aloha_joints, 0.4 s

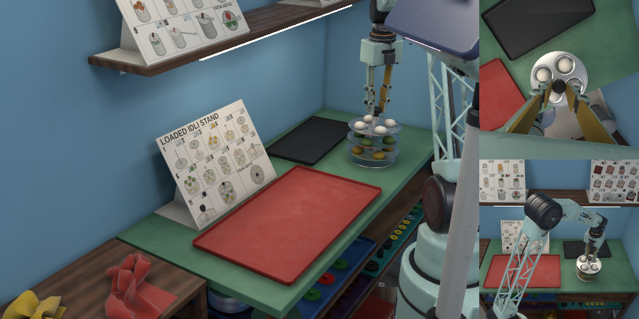R joints 53 24 103 0 53 162, 455 -564 1030, 0 0 -100, -58 -82 0, 36. Torso joints 14. Camera -175 1226 1715, 51 -74 -43, -83 -56 -2
[0.924, 0.417, 1.804, -0.004, 0.920, 2.835, 0.21, 0.014]

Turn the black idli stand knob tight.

[0.924, 0.417, 1.805, -0.004, 0.918, 2.538, 0.27, 0.014]
